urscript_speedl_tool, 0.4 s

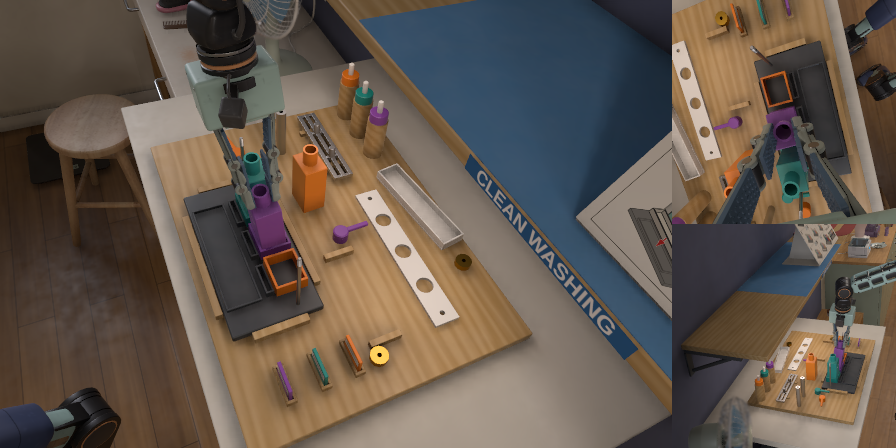R -65 502 458, 15 98 -13, -91 8 -41, 23. Base. Camera 671, 6 78 62, 100 -8 0

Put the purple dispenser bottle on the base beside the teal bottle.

speedl(in_tool([-0.033, -0.029, 0.027, -0.19, 0.16, -0.04]), a=5)
rq_move(227)
set_base([0.000, 0.000, 0.000])
